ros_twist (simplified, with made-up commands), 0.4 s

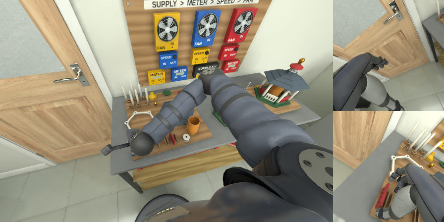R 415 12 63, 2 21 -98, 100 -8 0, 47, tips 15 4 125, 15 90 125, 6 43 74, -10 40 66, -21 39 60. L 421 340 312, 0 0 -100, -100 0 0, 96, tips 15 12 123, 21 -106 124, 4 -106 125, -13 -107 122, -28 -104 102. Base. Camera 121 -32 602, 59 -27 -76, -41 -91 0

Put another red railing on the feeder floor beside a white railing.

right_twist: {linear: {x: 0.000, y: 0.000, z: -0.021}, angular: {x: 0.00, y: 0.00, z: 0.00}}
right_gripper: {position: 0.036}
right_thumb: {thumb_x: 0.000, thumb_y: 0.017, thumb_z: -0.002}
right_index: {index_x: 0.000, index_y: -0.027, index_z: 0.000}
right_middle: {middle_x: 0.000, middle_y: 0.000, middle_z: 0.000}
right_ring: {ring_x: 0.000, ring_y: 0.000, ring_z: 0.000}
right_little: {little_x: 0.000, little_y: 0.000, little_z: 0.000}
left_twist: {linear: {x: 0.000, y: 0.000, z: 0.000}, angular: {x: 0.00, y: 0.00, z: 0.00}}
left_gripper: {position: 0.096}
left_thumb: {thumb_x: 0.000, thumb_y: 0.000, thumb_z: 0.000}
left_index: {index_x: 0.000, index_y: 0.000, index_z: 0.000}
left_middle: {middle_x: 0.000, middle_y: 0.000, middle_z: 0.000}
left_ring: {ring_x: 0.000, ring_y: 0.000, ring_z: 0.000}
left_little: {little_x: 0.000, little_y: 0.000, little_z: 0.000}
cmd_vel: {linear: {x: 0.000, y: 0.000}, angular: {z: 0.000}}
